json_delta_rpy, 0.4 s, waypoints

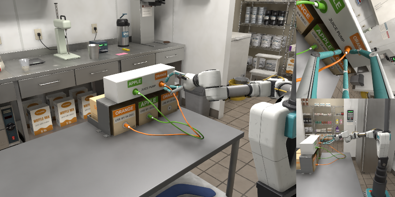R 719 -56 212, 93 15 -35, 31 -83 47, 33, tips 0 -23 199, 19 11 199, -20 11 199. Camera -355 718 667, 79 -48 -37, -52 -85 -1

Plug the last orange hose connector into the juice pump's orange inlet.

{"arm": {"position": {"x": -46.6, "y": -7.5, "z": 58.7}, "rotation": {"roll": -0.5, "pitch": 5.9, "yaw": 0.0}, "grip": 0.31, "thumb": {"thumb_x": 0.0, "thumb_y": -12.3, "thumb_z": 0.1}, "index": {"index_x": 11.6, "index_y": 6.7, "index_z": 0.0}, "middle": {"middle_x": -10.8, "middle_y": 6.6, "middle_z": 0.0}}}
